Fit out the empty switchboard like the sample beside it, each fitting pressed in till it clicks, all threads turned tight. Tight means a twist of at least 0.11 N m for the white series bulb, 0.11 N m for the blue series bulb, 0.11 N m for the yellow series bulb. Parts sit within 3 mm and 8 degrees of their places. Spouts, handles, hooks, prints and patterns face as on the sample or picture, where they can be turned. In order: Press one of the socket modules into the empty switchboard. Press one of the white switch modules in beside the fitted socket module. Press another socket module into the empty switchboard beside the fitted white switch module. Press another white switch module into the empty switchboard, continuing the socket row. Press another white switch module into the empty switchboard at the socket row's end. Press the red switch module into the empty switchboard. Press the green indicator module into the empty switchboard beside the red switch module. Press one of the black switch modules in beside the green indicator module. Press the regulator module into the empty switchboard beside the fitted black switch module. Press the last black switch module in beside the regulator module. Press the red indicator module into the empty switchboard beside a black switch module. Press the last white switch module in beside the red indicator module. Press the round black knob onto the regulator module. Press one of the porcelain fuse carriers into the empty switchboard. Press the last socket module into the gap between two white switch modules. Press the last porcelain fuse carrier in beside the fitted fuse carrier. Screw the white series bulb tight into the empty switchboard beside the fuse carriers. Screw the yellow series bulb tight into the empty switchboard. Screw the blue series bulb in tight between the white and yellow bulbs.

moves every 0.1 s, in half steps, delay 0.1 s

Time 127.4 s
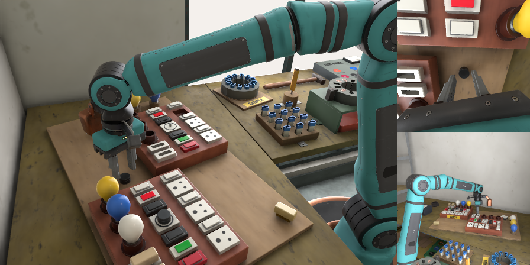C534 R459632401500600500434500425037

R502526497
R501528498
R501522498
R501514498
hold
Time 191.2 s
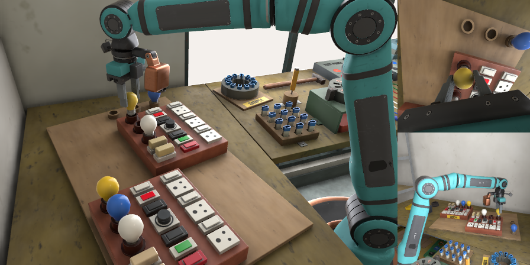C534 R454614456500600500546500589044

R503514500
R501512498500506500500
R501506498500546500500
R501504498500590500500
R501504498500622500500
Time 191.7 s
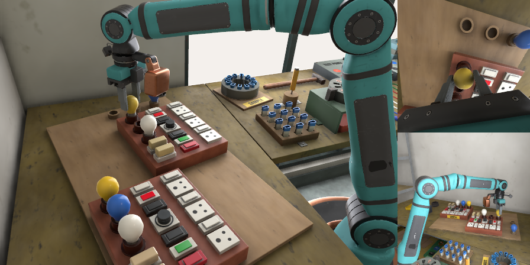C534 R454616456500600500558500582044

R501504498500636500500
R501502498500638500500
R500502497500640500500
R500502497500640503500
R500502497500640503500
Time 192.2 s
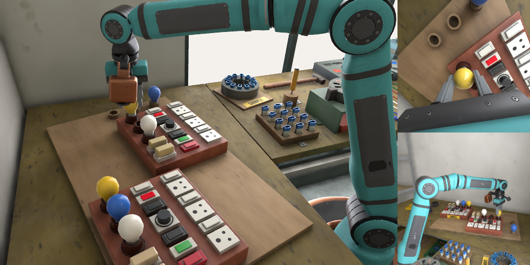C534 R454616456501600500600499506044

R500502497500640503500
R498502499502638501500
R498502499502638501500
R498500499502638501500
R498500499500640503500
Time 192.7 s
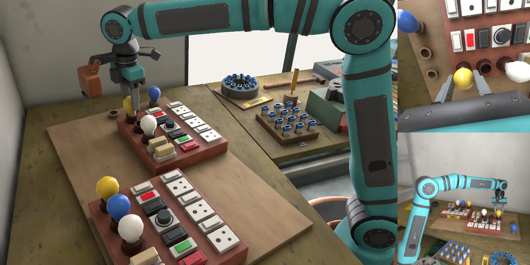C534 R454617456501600500557499418044

R498500499500640503500
R498500499502640501500
R498500499502640501500
R498500499502640501500
R498500499503640502500
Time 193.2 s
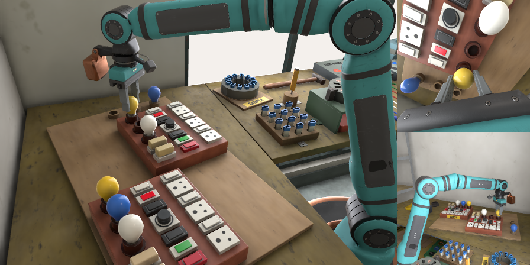C534 R454617456501600499458500409044

R498500499502638501500
R500498500502638501500
R500498500502638501500
R500498500501640498500
R500498500500640500500
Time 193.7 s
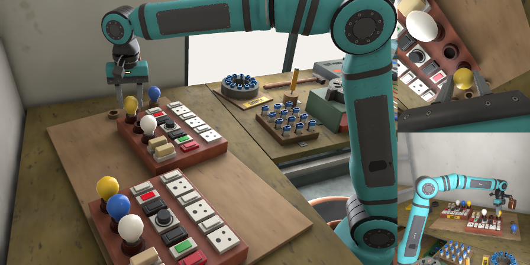C534 R454617456500600500401500490044

R500498500500640500500
R500498500500640500500
R500498500500640500500
R500496500500638500500
R500496500500630500500
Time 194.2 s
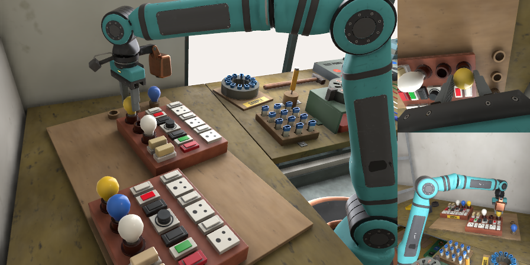C534 R454617456500600500441500581044

R500496500500592500500
R501496498500550500500
hold
hold
hold
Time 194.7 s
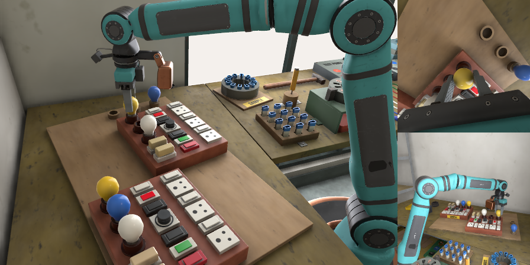C534 R454617456500600500498500600044

hold
R500496500500500500507
hold
hold
hold
R504498498500492500500
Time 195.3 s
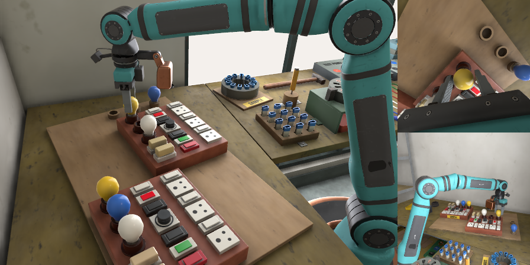C534 R454617456500600500499500600051

R504500498500476500500
R502500497500448500500
R501498498502414501500
R501498498502388501500
R503498500500374500500
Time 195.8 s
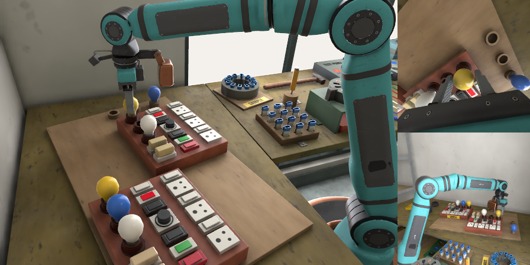C534 R454618456500600500472500596051

R503498500500370500500
R501496498500370500500
R501496498500370500500
R502496497500368500500
R503498500499368502500
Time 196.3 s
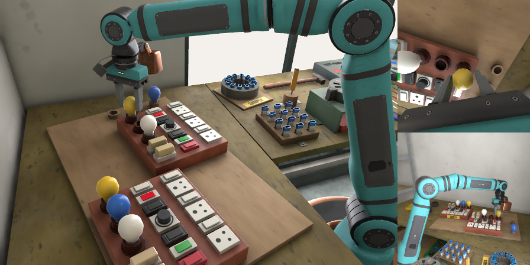C534 R454618456501600500406501533051

R504496498499368502500
R503496500500370503500
R501496498502370501500
R501498498502370501500
R503498500500370500500
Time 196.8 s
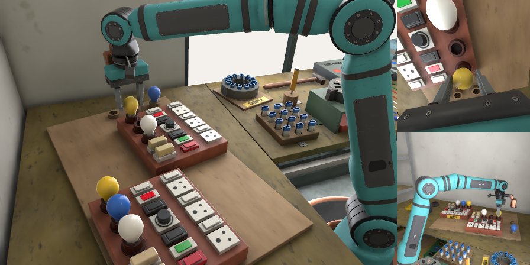C534 R454618456500600500420500439051

R503496500500370500500
R503496500500370500500
R501496498499368502500
R501498498499368502500
R503496500500368500500
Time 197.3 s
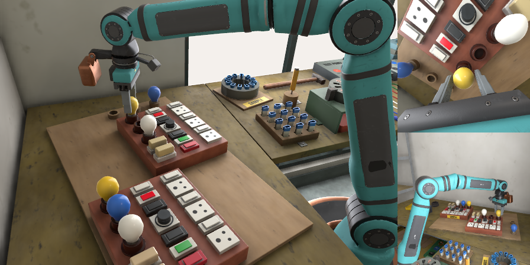C534 R454618456500600500506500400051

R503496500500370500500
R504496498500394500500
R501498498500434500500
hold
R501498498
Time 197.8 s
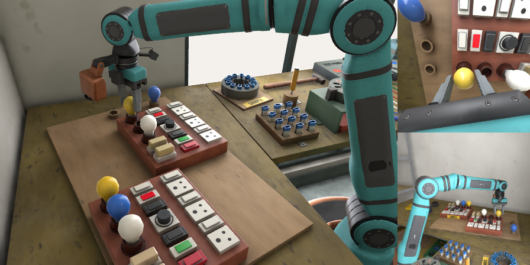C534 R454618456500600500580500440051

R503496500500500500491
R504496498
hold
hold
R501498498500510500500
R501498498500524500500
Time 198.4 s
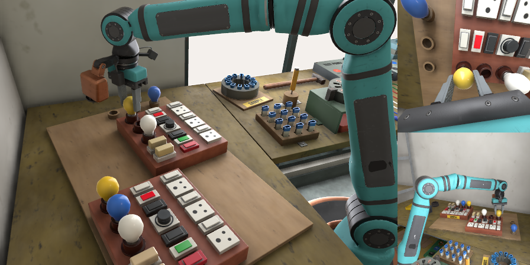C534 R454618456500600500581500441044

R503500500500552500500
R503500500500586500500
R503500500500612500500
R503500500500626500500
R503498500500630500500
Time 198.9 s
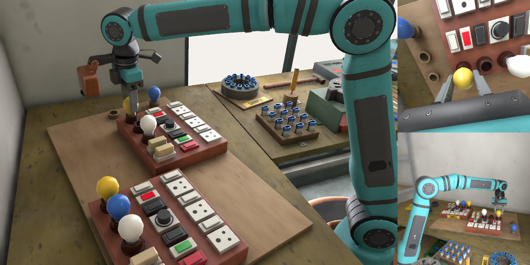C534 R454618456500600500548500412044

R501498498500632500500
R501498498500632500500
R501498498500632500500
R501498498500630500500
R502498497500630500500
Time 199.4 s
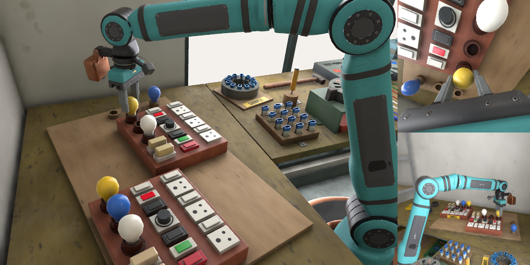C534 R454618456500600500445500416044

R502498497500630500500
R502498497502632501500
R502498497500632500500
R501496498500630500500
R500496497500630500500
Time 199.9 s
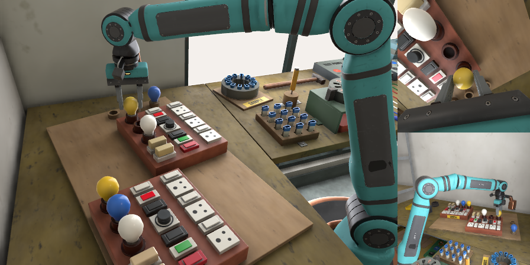C534 R454618457500600500400500499044

R500496497500630500500
R500496497500632500500
R500496497500632500500
R500496497500630500500
R500496497500630500500
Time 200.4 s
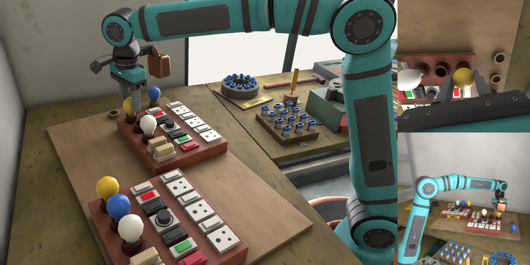C534 R454618456500600500436500577044

R500496497500608500500
R501496498500568500500
hold
R504496498499508502496
hold
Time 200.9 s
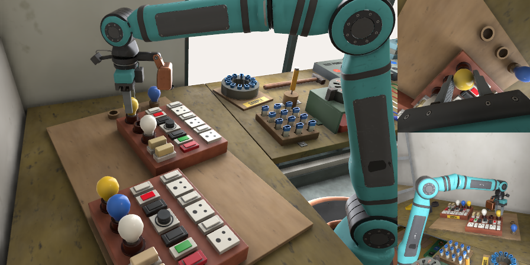C534 R454618456500600500498500600044

hold
hold
hold
R501496498500502500510
R501496498500502500507
hold
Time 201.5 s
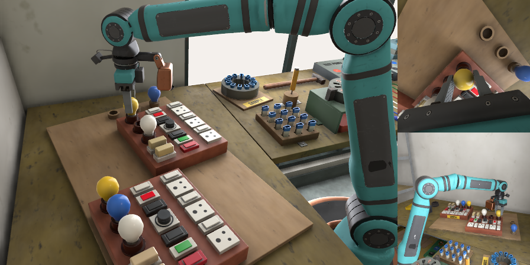C534 R454618456500600500498500600053

hold
hold
hold
R504480498
R504458498
R503430500500498500500
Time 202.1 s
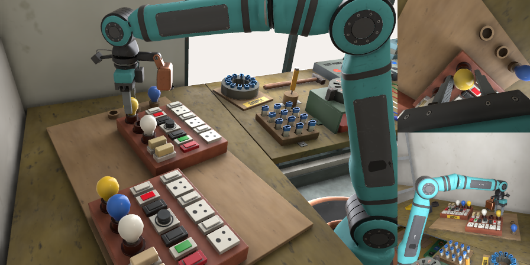C534 R454618456500600500499500600051

R505416507500494500500
R511430534500474500500
R521454567500450500504
R529488596500430500500
R532512609500422500500
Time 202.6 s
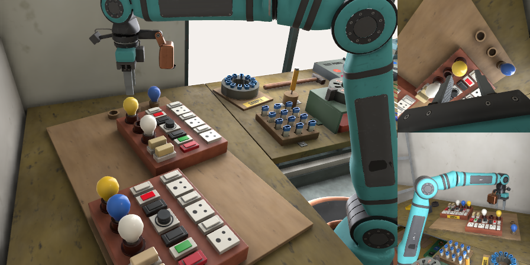C534 R455604461500600500486500599054

R533526610500420500500
R532532609502420501500
R533536607502422501500
R531540603502424501500
R527542585503438500500
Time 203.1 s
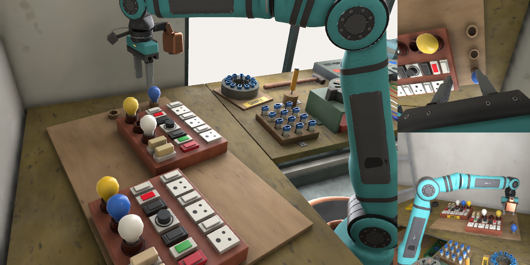C534 R462610487500600499429501570055

R520540562503454500500
R512534533503474500500
R506526515
R502518504
hold
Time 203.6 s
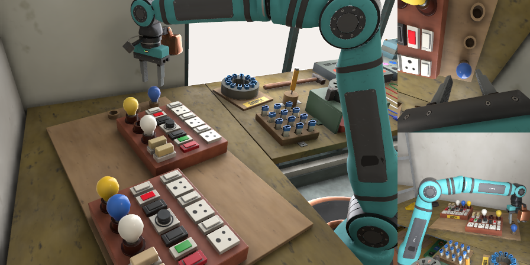C534 R465618498500600500413500549055

R503502500
hold
hold
hold
R504506498
R504516498
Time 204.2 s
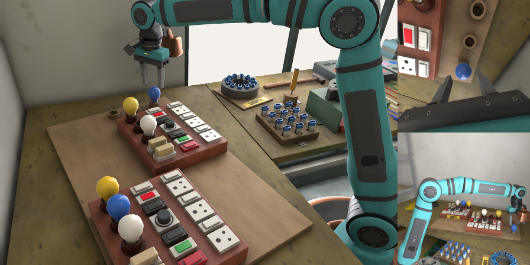C534 R465620498500600500413500549055

R504530498
R503536500
R503536500
R503528500
R504518498
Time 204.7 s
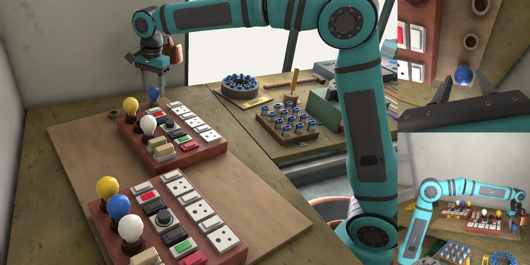C534 R465627498500600500413500549055

R502510497
R501502498
hold
R503496500500500500487
R503496500
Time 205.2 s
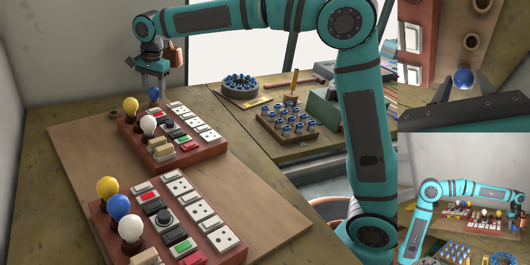C534 R465629498500600500413500549053

hold
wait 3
R501480498
R501458498
R501430498
R502412497500496500500
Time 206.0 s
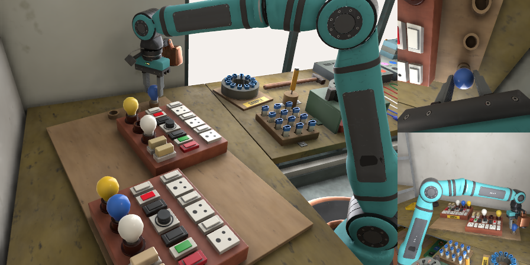C534 R465626498500600500413500549044

R502404491500480500500
R502408484500460500500
R501430473499436502500
R500454467499420502500
R501474463500410500500
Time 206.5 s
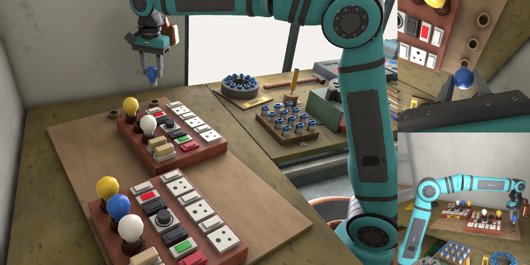C534 R465608496500600500405500531044

R500480462500406500500
R500484462500406500500
R500484462499406502500
R500484462499406502500
R501484463500404500500
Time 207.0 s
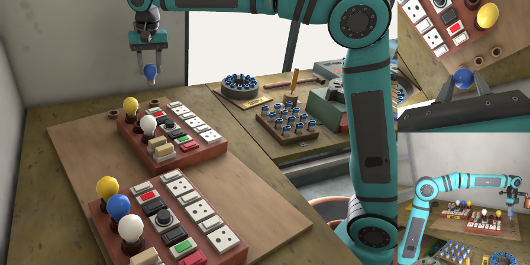C534 R464604487500600500410500456044

R501484460500404500500
R501484460500404500500
R501484460499406502500
R501484463499406502500
R501484463499406502500
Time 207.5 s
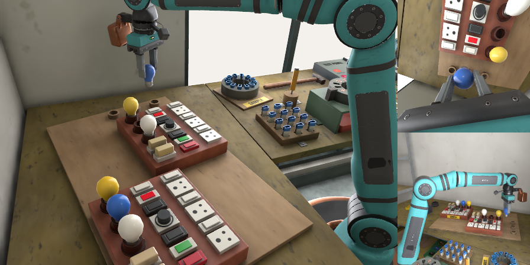C534 R464601479500600500461500408044

R500484462500404500500
R500484462500404500500
R500484462500404500500
R500484462500406500500
R500484462500406500500
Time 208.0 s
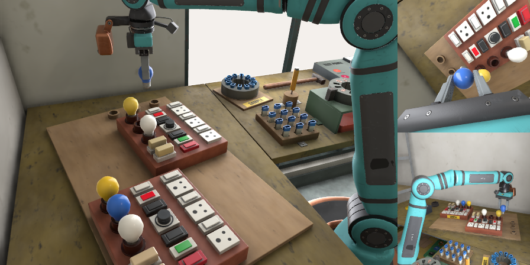C534 R464599472500600500524500403044

R500484462499406502500
R501484463499404502500
R500484462500404500500
R500484462500404500500
R500484462500406500500
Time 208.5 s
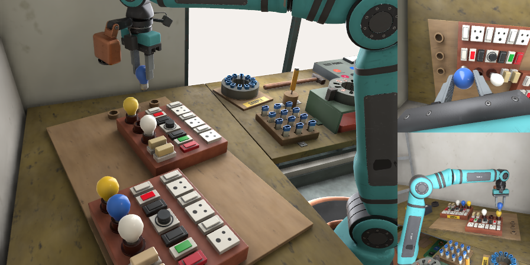C534 R463596464500600500582500443044

R500484462500406500500
R501484460500404500500
R500486462500404500500
R501486463500404500500
R500484462500406500500
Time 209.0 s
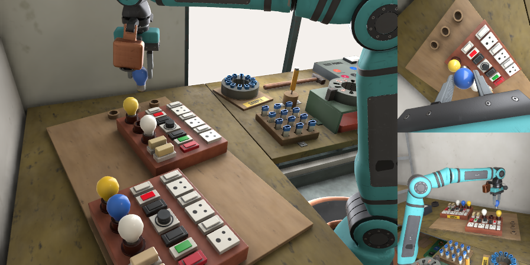C534 R463593456500600500599500511044

R500484462500406500500
R500486462500406500500
R501496463500406500500
R501512463500412500500
R501550473501432498500
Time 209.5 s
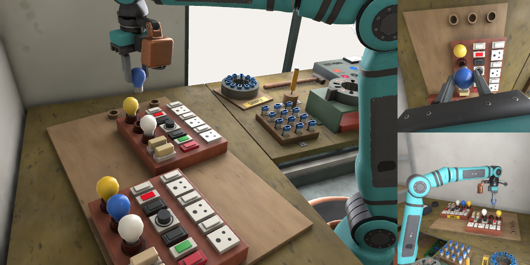C534 R462591448499600500568500573044

R501586483501458498500
R502596491500480500500
R502582494
R502554497
R503534500500500500500
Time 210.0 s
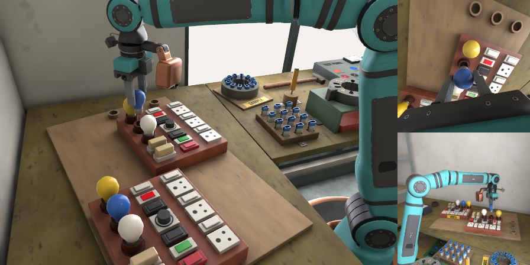C534 R462607444500600500541500591044

R503518500
R503508500
R501502498
hold
hold
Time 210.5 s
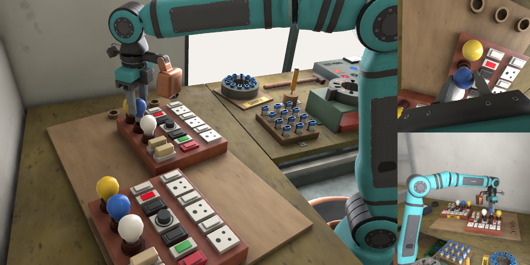C534 R462612444500600500541500591044

hold
R502500497
R502504497
R502508497
R504510498
R504514498
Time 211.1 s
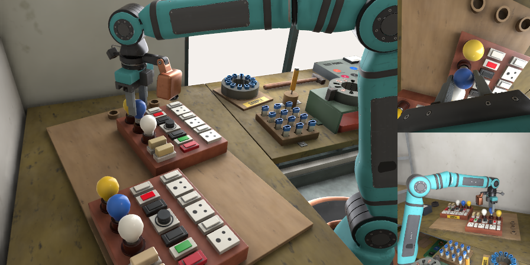C534 R462613444500600500541500591044

R504516498
R501514498
R500510500500506500500
R500506500500542500497
R501504498500584500500
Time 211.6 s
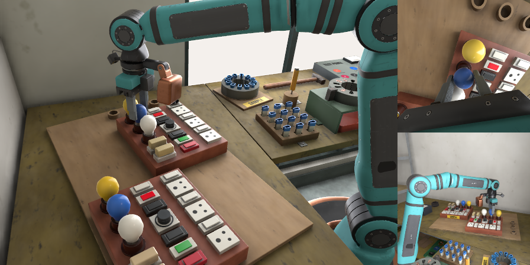C534 R462616444500600500541500591044

R501504498500614500500
R501504498500626500500
R501502498500628500500
R501502498500630500500
R501502498500630500500
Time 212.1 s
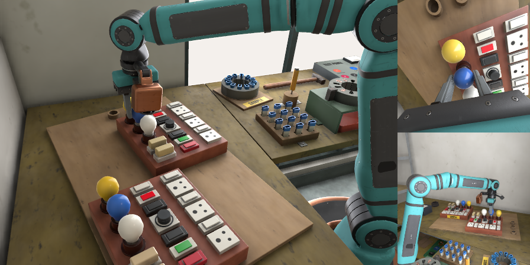C534 R462616444500600500593500538043

R501502498500630500500
R501502498500628500500
R501502498500628500500
R501502498502628501500
R501502498502630501500
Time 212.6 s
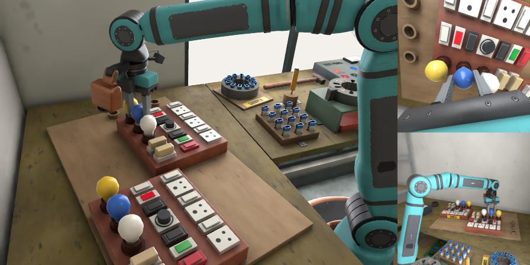C534 R462616444501600500584499446043

R501500498502630501500
R501500498500630500500
R501500498502630501500
R501500498502628501500
R501500498502628501500
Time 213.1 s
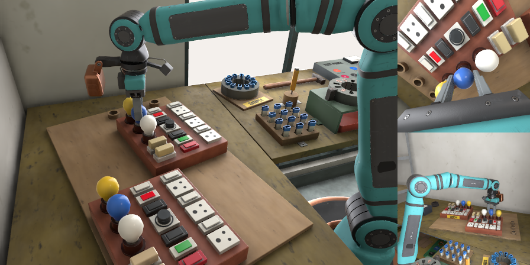C534 R462617444501600500504500400043

R501500498500628500500
R501500498500630500500
R501500498502630501500
R501500498502630501500
R501498498500630500500
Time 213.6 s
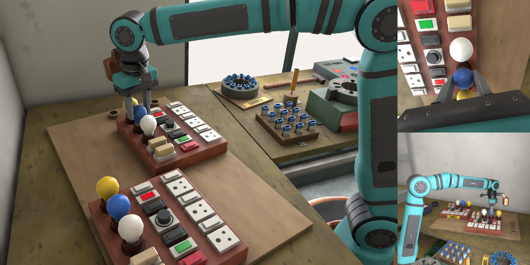C534 R462617444500600500420500440043

R501498498500630500500
R501498498500622500500
R501498498500586500500
hold
R501498498500514500500
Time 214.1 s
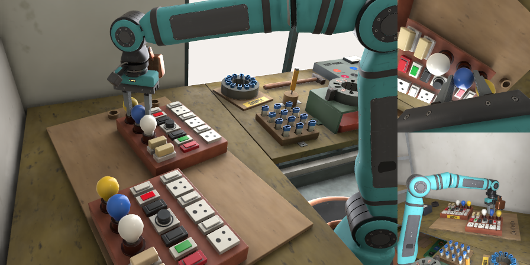C534 R462617444500600500403500525043

hold
hold
hold
R501498498500500500508
hold
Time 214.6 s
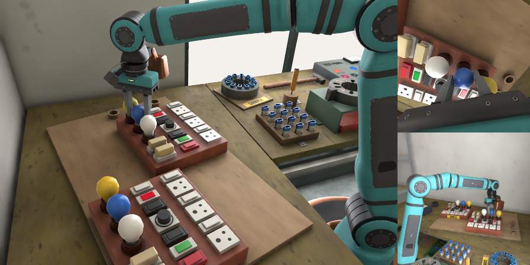C534 R462617444500600500405500531044

hold
hold
R503486500500496500500
R503466500500492500500
R503458500500466500500
R501468498500428500500
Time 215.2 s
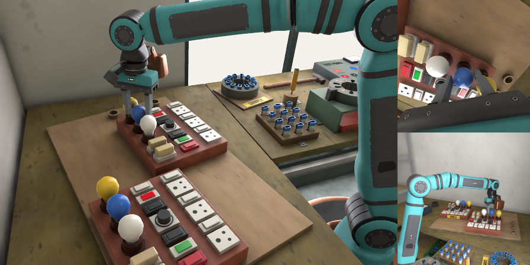C534 R462615444500600500404500529051

R501486498500394500500
R501496498500376500500
R503498500500370500500
R503496500502370501500
R503496500500370503500
